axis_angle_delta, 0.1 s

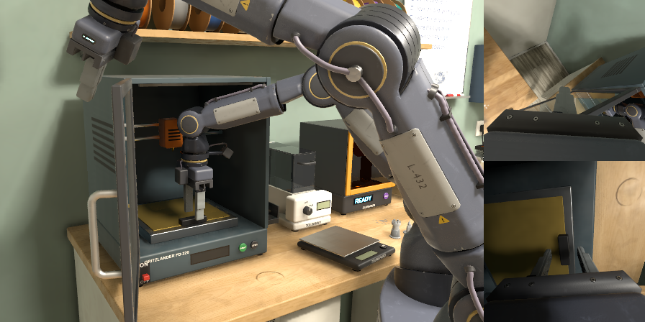R 614 -235 132, 4 -3 -100, -71 71 -5, 51. L 637 163 446, 52 -25 -81, 4 -95 32, 0. Camera 263 754 480, 22 -95 -21, -97 -23 0

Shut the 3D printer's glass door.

right position: -3.1 1.5 1.7; rotation: -0.72 -0.65 -0.24 4.1
left position: -0.1 0.0 0.0; rotation: -0.75 -0.65 0.08 0.1
